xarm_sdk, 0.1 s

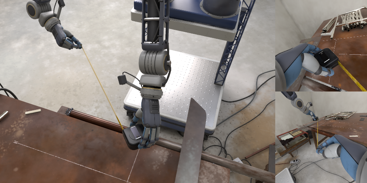R 529 -355 818, -29 77 -56, 94 35 0, 0, tips 13 42 102, 13 53 105, 6 38 53, -8 36 47. L 842 12 825, 37 -30 -88, -74 -66 -8, 65, tips 13 -1 105, 18 -78 106, 3 -77 105, -11 -75 102. Camera 1194 148 1470, -60 -23 -77, -35 94 -1
right.set_servo_cartesian([529.1, -355.3, 817.6, -179.8, -55.7, 110.1])
right.set_gripper_position(0)
right.move_thumb(12.8, 41.9, 102.5)
right.move_index(13.0, 53.2, 104.5)
right.move_middle(5.5, 37.6, 53.3)
right.move_ring(-8.3, 36.3, 47.4)
left.set_servo_cartesian([842.3, 12.2, 825.3, -174.7, -27.9, -50.8])
left.set_gripper_position(683)
left.move_thumb(13.0, -0.6, 104.6)
left.move_index(17.6, -78.3, 105.9)
left.move_middle(3.5, -77.5, 105.2)
left.move_ring(-10.6, -75.3, 101.9)

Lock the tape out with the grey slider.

right.set_servo_cartesian([522.0, -363.1, 817.5, -179.7, -55.6, 110.0])
right.set_gripper_position(2)
right.move_thumb(13.1, 44.8, 101.5)
right.move_index(13.8, 47.6, 102.8)
right.move_middle(5.5, 37.7, 53.7)
right.move_ring(-8.3, 36.4, 47.5)
left.set_servo_cartesian([842.5, 12.5, 825.9, -174.9, -28.0, -50.4])
left.set_gripper_position(530)
left.move_thumb(17.1, -25.6, 103.6)
left.move_index(17.7, -67.8, 106.7)
left.move_middle(4.0, -70.8, 105.5)
left.move_ring(-9.8, -72.2, 102.0)
